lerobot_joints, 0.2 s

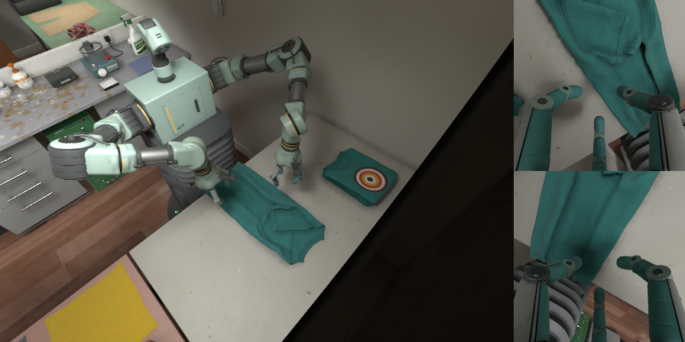R joints 126 32 -122 120 -84 66 -35, 416 -104 115, 2 18 -98, 0 -98 -18, 59, tips 0 -38 147, 33 19 147, -33 19 147. L joints 119 23 -123 88 -77 76 -60, 542 100 115, 1 -17 -99, 1 -99 17, 59, tips 0 37 147, 32 -19 147, -32 -19 147. Torso joints 246. Base. Camera 933 -335 901, -48 39 -78, 68 73 -6
{"right_j1.pos": 126.2, "right_j2.pos": 32.1, "right_j3.pos": -122.4, "right_j4.pos": 120.0, "right_j5.pos": -83.9, "right_j6.pos": 66.3, "right_j7.pos": -34.6, "right_grip.pos": 42, "right_thumb_x.pos": 0.0, "right_thumb_y.pos": -37.6, "right_thumb_z.pos": 146.6, "right_index_x.pos": 32.6, "right_index_y.pos": 18.7, "right_index_z.pos": 146.5, "right_middle_x.pos": -32.7, "right_middle_y.pos": 18.7, "right_middle_z.pos": 146.6, "left_j1.pos": 118.6, "left_j2.pos": 23.3, "left_j3.pos": -122.9, "left_j4.pos": 88.3, "left_j5.pos": -77.4, "left_j6.pos": 75.7, "left_j7.pos": -59.9, "left_grip.pos": 41, "left_thumb_x.pos": 0.0, "left_thumb_y.pos": 37.5, "left_thumb_z.pos": 147.1, "left_index_x.pos": 32.1, "left_index_y.pos": -18.7, "left_index_z.pos": 147.2, "left_middle_x.pos": -32.3, "left_middle_y.pos": -18.6, "left_middle_z.pos": 147.0, "t1.pos": 245.5, "forward.pos": 0.0, "left.pos": 0.0, "turn_left.pos": 0.0}

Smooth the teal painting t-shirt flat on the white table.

{"right_j1.pos": 127.1, "right_j2.pos": 32.8, "right_j3.pos": -122.1, "right_j4.pos": 124.5, "right_j5.pos": -84.4, "right_j6.pos": 65.6, "right_j7.pos": -30.7, "right_grip.pos": 42, "right_thumb_x.pos": 0.0, "right_thumb_y.pos": -37.3, "right_thumb_z.pos": 146.6, "right_index_x.pos": 32.9, "right_index_y.pos": 19.0, "right_index_z.pos": 146.5, "right_middle_x.pos": -33.0, "right_middle_y.pos": 18.9, "right_middle_z.pos": 146.6, "left_j1.pos": 119.4, "left_j2.pos": 24.3, "left_j3.pos": -122.9, "left_j4.pos": 91.5, "left_j5.pos": -77.6, "left_j6.pos": 75.0, "left_j7.pos": -57.7, "left_grip.pos": 42, "left_thumb_x.pos": 0.0, "left_thumb_y.pos": 37.8, "left_thumb_z.pos": 147.1, "left_index_x.pos": 31.5, "left_index_y.pos": -18.2, "left_index_z.pos": 147.1, "left_middle_x.pos": -32.5, "left_middle_y.pos": -18.5, "left_middle_z.pos": 146.9, "t1.pos": 245.9, "forward.pos": -0.1, "left.pos": -0.1, "turn_left.pos": 0.0}
